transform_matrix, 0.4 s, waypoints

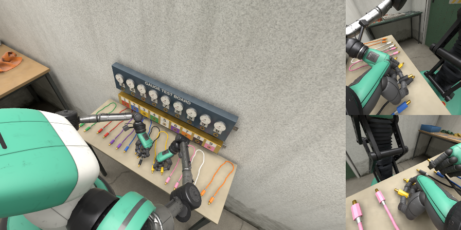R 372 -130 -5, -40 -25 -88, -53 85 0, 0, tips 18 37 104, 19 61 107, 6 44 66, -9 40 59, -21 40 54. L 368 16 50, -46 6 -89, 12 99 1, 1, tips 18 -37 106, 18 -61 108, 6 -45 63, -11 -43 56, -22 -42 51. Base. Camera 28 -289 967, 59 24 -77, 48 -88 8
right matrix: -0.747 -0.532 -0.399 0.372 -0.468 0.847 -0.253 -0.130 0.472 -0.002 -0.881 -0.005; gripper: 0.000; thumb: 0.018 0.037 0.104; index: 0.019 0.061 0.107; middle: 0.006 0.044 0.066; ring: -0.009 0.040 0.059; little: -0.021 0.040 0.054
left matrix: -0.879 0.121 -0.460 0.368 0.103 0.993 0.063 0.016 0.465 0.008 -0.885 0.050; gripper: 0.001; thumb: 0.018 -0.037 0.106; index: 0.018 -0.061 0.108; middle: 0.006 -0.045 0.063; ring: -0.011 -0.043 0.056; little: -0.022 -0.042 0.051
base: 0.000 0.000 0.000

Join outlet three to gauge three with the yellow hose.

right matrix: -0.755 -0.517 -0.403 0.373 -0.455 0.856 -0.247 -0.135 0.473 -0.003 -0.881 0.012; thumb: 0.019 0.046 0.099; index: 0.021 0.048 0.100; middle: 0.006 0.045 0.063; ring: -0.010 0.041 0.056; little: -0.021 0.041 0.051
left matrix: -0.880 0.117 -0.461 0.368 0.100 0.993 0.061 0.015 0.465 0.008 -0.885 0.051; gripper: 0.000; thumb: 0.020 -0.057 0.092; index: 0.022 -0.040 0.094; little: -0.021 -0.041 0.051
